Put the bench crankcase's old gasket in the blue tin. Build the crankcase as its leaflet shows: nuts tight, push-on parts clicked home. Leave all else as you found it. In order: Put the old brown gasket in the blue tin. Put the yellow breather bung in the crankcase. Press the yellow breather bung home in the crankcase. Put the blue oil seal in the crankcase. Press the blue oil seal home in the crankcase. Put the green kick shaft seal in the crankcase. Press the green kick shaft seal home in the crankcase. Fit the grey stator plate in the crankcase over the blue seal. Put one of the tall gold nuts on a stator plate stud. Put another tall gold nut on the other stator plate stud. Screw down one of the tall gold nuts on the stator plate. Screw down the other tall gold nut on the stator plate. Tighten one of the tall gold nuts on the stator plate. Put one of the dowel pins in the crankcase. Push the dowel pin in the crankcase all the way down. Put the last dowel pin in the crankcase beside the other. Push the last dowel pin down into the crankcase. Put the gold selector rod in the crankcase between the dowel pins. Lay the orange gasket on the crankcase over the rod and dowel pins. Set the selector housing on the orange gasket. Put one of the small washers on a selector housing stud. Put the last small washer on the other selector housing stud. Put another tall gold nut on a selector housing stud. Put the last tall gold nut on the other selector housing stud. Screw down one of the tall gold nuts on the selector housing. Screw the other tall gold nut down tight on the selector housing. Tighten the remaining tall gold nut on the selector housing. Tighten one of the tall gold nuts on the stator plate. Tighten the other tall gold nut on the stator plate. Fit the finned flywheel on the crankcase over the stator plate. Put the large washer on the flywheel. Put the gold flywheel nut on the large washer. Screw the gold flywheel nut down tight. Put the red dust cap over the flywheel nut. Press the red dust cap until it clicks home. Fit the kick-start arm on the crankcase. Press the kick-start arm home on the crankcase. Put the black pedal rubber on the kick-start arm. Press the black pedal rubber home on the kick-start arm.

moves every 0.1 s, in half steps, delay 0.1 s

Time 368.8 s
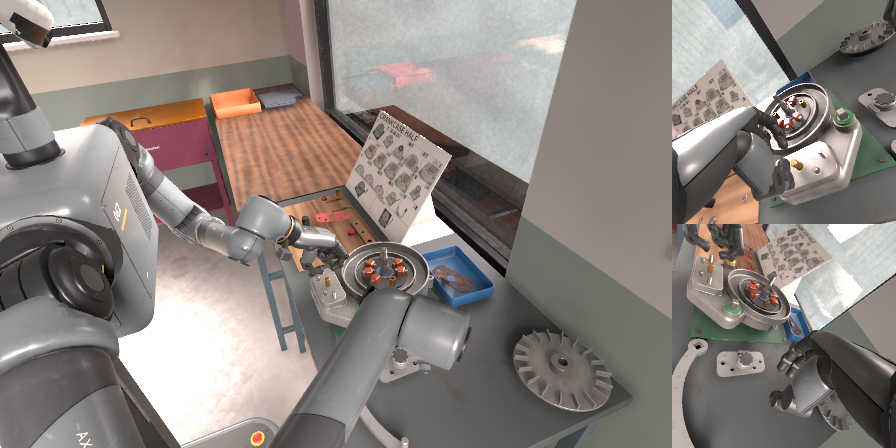C535 R531643347501600499535500594030t517524623i526570625m506570624r487541566e465591258 L486644403506600500412506452005t517469607i525439609m506457575r487460567e396632445

hold
hold
Lt500501502i500498502
Lt500507508i501489510m500499511
Lt500520515i502473516m500485534
Lt500535514i503462512m500462546
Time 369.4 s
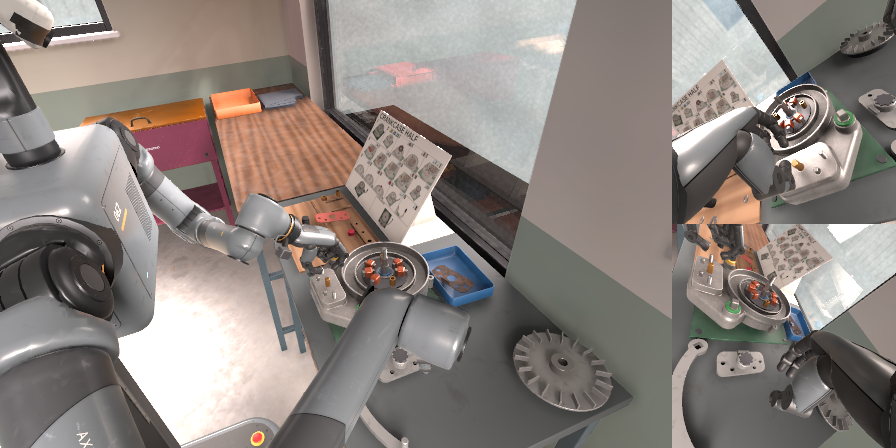C535 R531643347501600499535500594030t517524623i526570625m506570624r487541566e465591258 L486644403506600500412506452018t517476615i526427620m506456588r487460567e396632445

Lt501534508i503468504m500442538
Lt501525500i502484499m500455518
Lt500512498i501493498m500472502
Lm500487499
Li500498499
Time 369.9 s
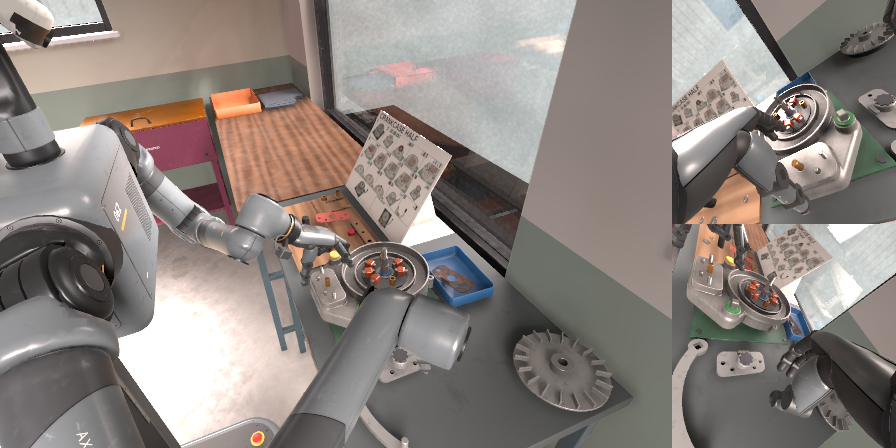C535 R531643347501600499535500594030t517524623i526570625m506570624r487541566e465591258 L486644403506600500412506452096t517512622i529394624m506397625r487460567e396632445

Lt500501500
L500498507500498500500t500496501i499505501m500508499
L503498520501494502500t500490502i499510502m500512500
L506498536501488502500t500486502i499515501m500512500
L509496553501480502500t500488501i499513500m500512500
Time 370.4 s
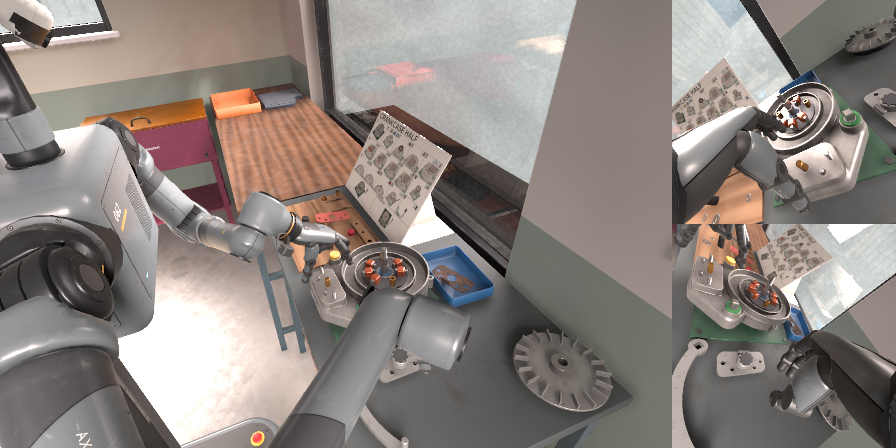C535 R531643347501600500535500594030t517524623i526570625m506570624r487541566e465591258 L486643408506600501415505448085t517505623i528404625m506404625r487460567e396632445

L512496570501474502500i499510500m500505500
L514496583501470502500i500504500m500505500e503494512
L514500592501466502500t500497498i500502500m500504500e504492514
L513508598502464503500t500503500i500502500m500503500e502494511
L507514596502464503500t500498500i500503500m500505500r500500497e501496509
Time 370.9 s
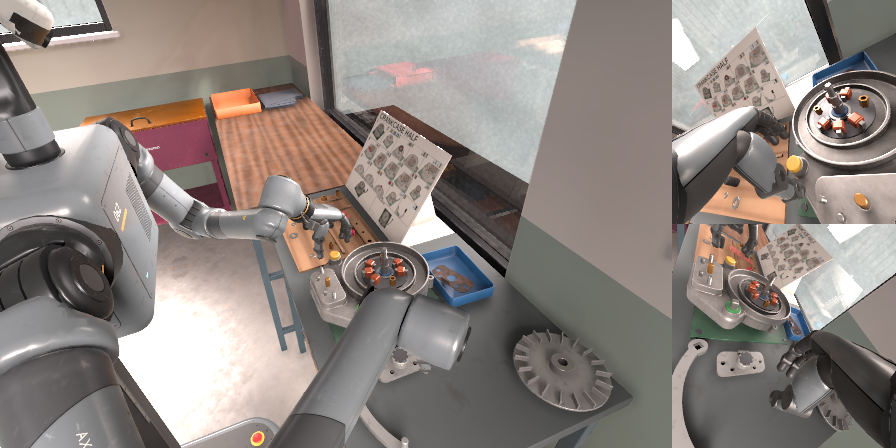C535 R531643347501600500535500594030t517524623i526570625m506570624r487541566e465591258 L490644431503600503433504425066t517496624i527414625m506413625r487460567e396630448

L505518596502464503500t500497500i500500499m500501500r500501500e499496510
L501520593502464503500t500496500i500501500m500501500r500500499e501496509
L500522592499464503500t500501500i500498500m500499500r500500502e501496506
L497524591499464503500t500501500e504496507
L494524590502466503500t500499499i500499500r500500501
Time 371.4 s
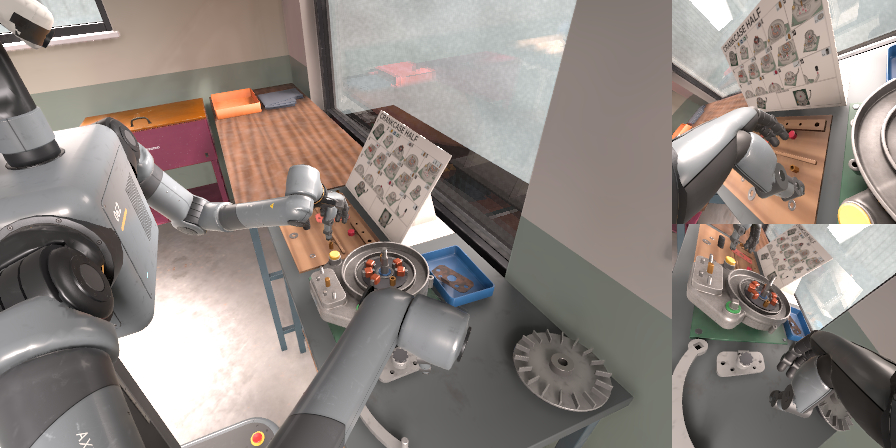C535 R531643347501600500535500594030t517524623i526570625m506570624r487541566e465591258 L490650457498600502463502407064t517495624i527414625m506414625r487460567e397629450

L493524591502466503500
L492522590499464503500t500498500
L486522588499464503500
L482524586499464503500
L479524581499464503500e511488514
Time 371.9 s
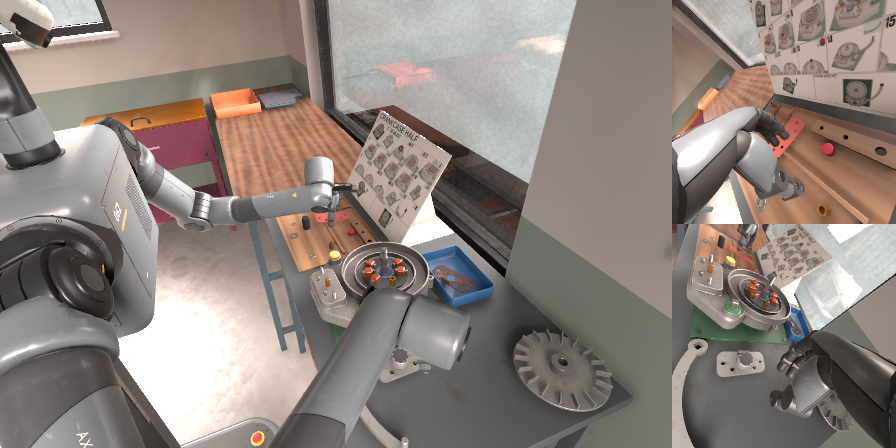C535 R531643347501600500535500594030t517524623i526570625m506570624r487541566e465591258 L487656482494600500496500400062t517493624i527414625m506414625r487460567e400628451

L480522578499466503500
L483520572501470502500
L486518558501476502500
L490516541501484502500
L493520523500490500500
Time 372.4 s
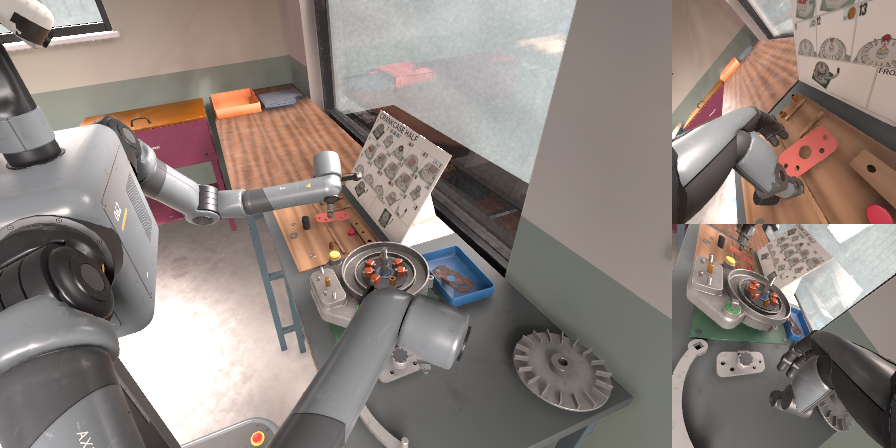C535 R532643347501600499535500594030t517524623i526570625m506570624r487541566e465591258 L483662499492600498522500402062t517493624i527414625m506414625r487460567e404625454

L496520509500496500500
L499514503
L500508500
hold
hold
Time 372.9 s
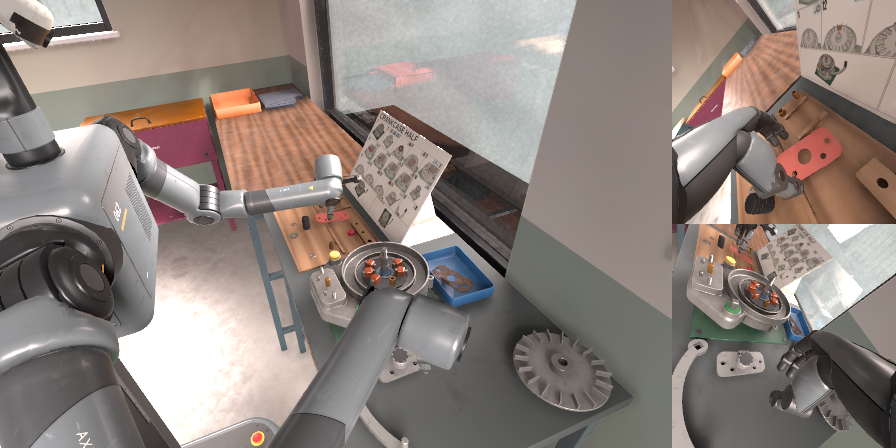C535 R531643347501600499535500594030t517524623i526570625m506570624r487541566e465591258 L482665500492600498523500403062t517493624i527414625m506414625r487460567e404625454

hold
L504506502499502498500
L507514503497506499500
L506518501497506499500
L503518501
L500514500
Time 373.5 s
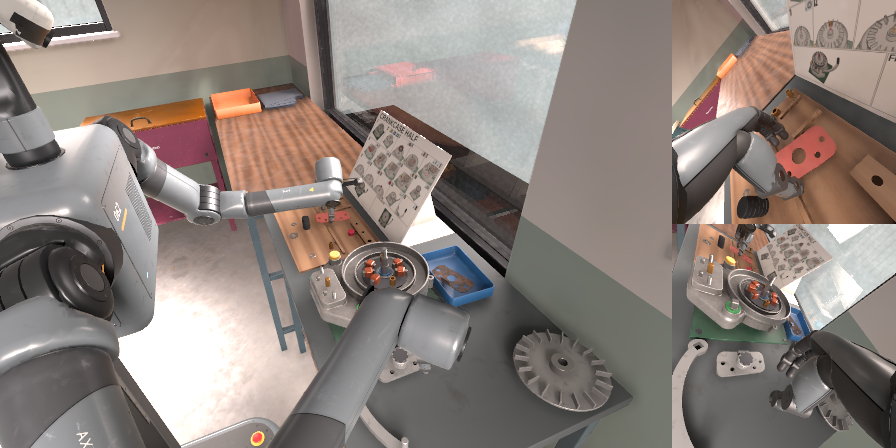C535 R532643347501600499535500594030t517524623i526570625m506570624r487541566e465591258 L483669501493600497520498402062t517493624i527414625m506414625r487460567e404625454

L500508500
L500504500
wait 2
Lt500496500i500505500m500505500
hold
Li500505500m500505500
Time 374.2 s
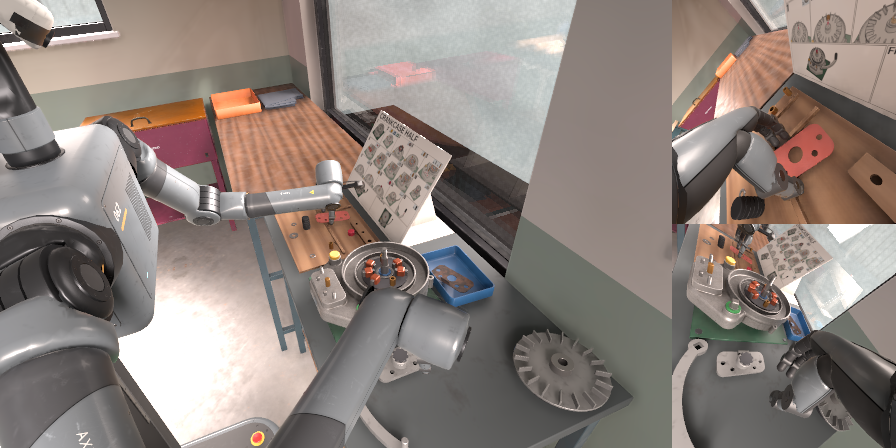C535 R531643347501600499535500594030t517524623i526570625m506570624r487541566e465591258 L483670501493600497520498402059t517491624i527416625m506416625r487460567e404625453

Lt500497500i500505500m500505500
Lt500497500i500505500m500505500
Lt500497500i500505500m500505500
Lt500496500i500505500m500505500
Lt499496500i500505500m500505500
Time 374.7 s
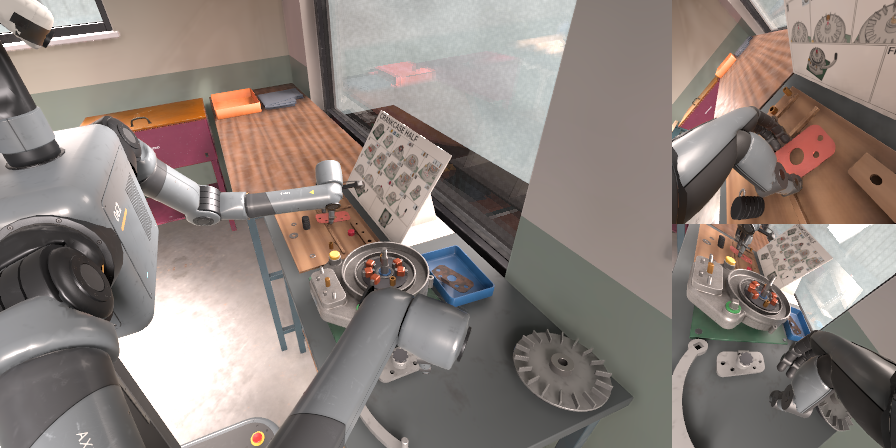C535 R531643347501600499535500594030t517524623i526570625m506570624r487541566e465591258 L483670501493600497520498402047t517487624i526423625m506423625r487460567e404625453

Lt499496500i500505500m500505500
Lt500496500i500505500m500502500
Lt500500499i500505500m500499500
Li500505500
Li500502500
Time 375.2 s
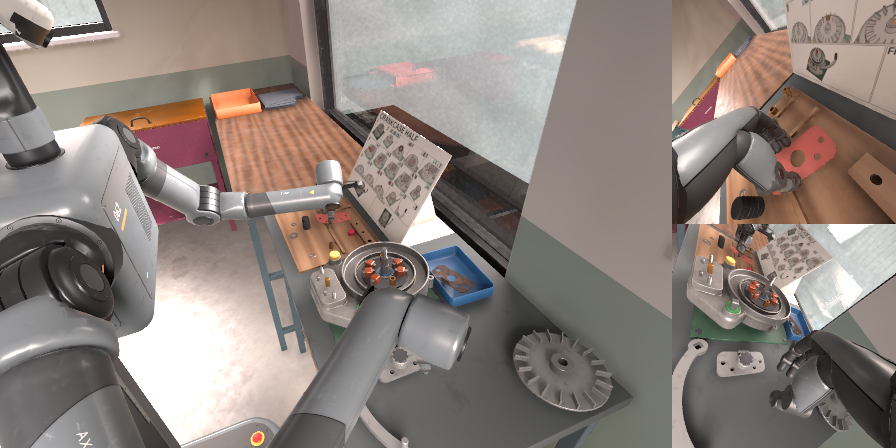C535 R531643347501600499535500594030t517524623i526570625m506570624r487541566e465591258 L483670501493600497520498402040t517485624i526430625m506426625r487460567e404625453

Lt500495500m500503500r500500499
Lm500503499r500500497
hold
Lr500500497
Lr500499498
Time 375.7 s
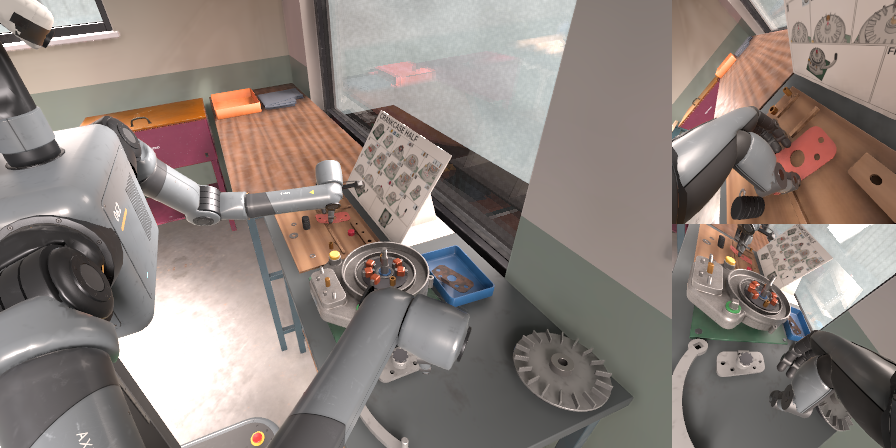C535 R531643347501600499535500594030t517524623i526570625m506570624r487541566e465591258 L483670501493600497520498402039t516484624i526430625m506427624r487460564e404625453

hold
L500496500
L500490500
L500484500
L500482500
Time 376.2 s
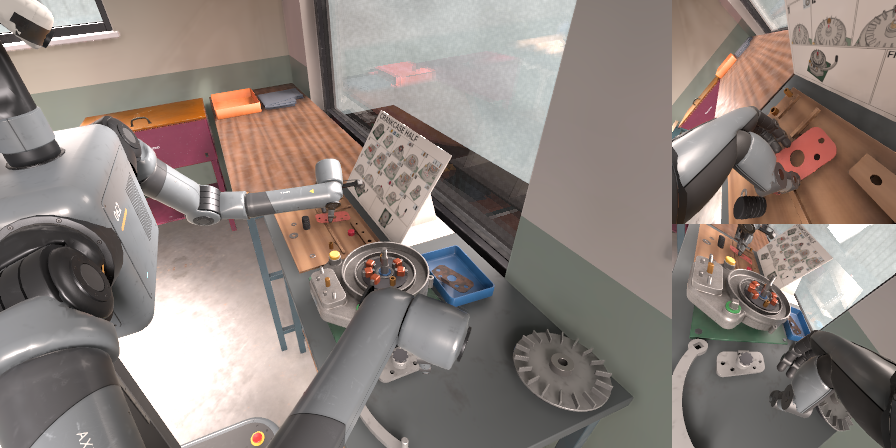C535 R531643347501600499535500594030t517524623i526570625m506570624r487541566e465591258 L483668501493600497520498402039t516484624i526430625m506427624r487459562e404625454

L499480498500502500500
L500476493500504500500
L501476478500508500500
L500480462500516500500
L502480445501524497500e471510499
